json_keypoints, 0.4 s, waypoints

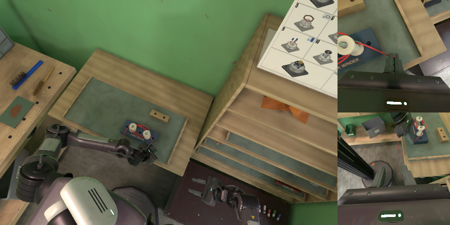R 316 -278 225, -1 77 -64, 100 0 -1, 41. L 426 -36 70, 50 -27 -83, -48 -88 0, 2. Base. Camera 136 -138 1282, 41 9 -91, 40 -91 8
{"right": {"points": [316.6, -370.6, 302.3, 285.7, -278.5, 225.6, 346.2, -278.4, 225.3]}, "left": {"points": [366.1, -4.3, 169.1, 420.4, -45.9, 69.9, 430.7, -26.8, 69.9]}, "base": [0.0, 0.0, 0.000]}

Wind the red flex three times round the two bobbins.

{"right": {"points": [316.5, -370.3, 302.4, 285.6, -278.3, 225.7, 346.1, -278.1, 225.3]}, "left": {"points": [341.4, 71.7, 168.7, 397.0, 36.4, 67.9, 405.0, 54.7, 67.9]}, "base": [0.0, -0.1, 0.000]}
